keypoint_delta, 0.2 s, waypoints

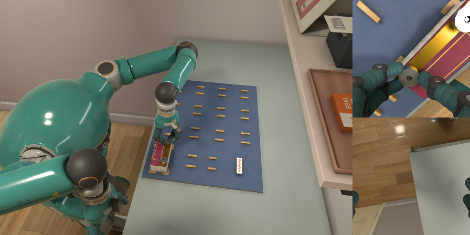R -163 681 321, 0 100 0, 27 0 96, 126, tips 0 -75 146, 12 74 147, -12 74 147. L -35 865 751, 0 100 0, -86 0 -50, 16, tips 0 16 145, 12 -17 146, -12 -17 147. Base. Camera 1754, 0 70 71, 100 0 0

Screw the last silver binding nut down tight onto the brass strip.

R500500500 L500500501510500518490500482t500483493i500512496m500513495 B500500500
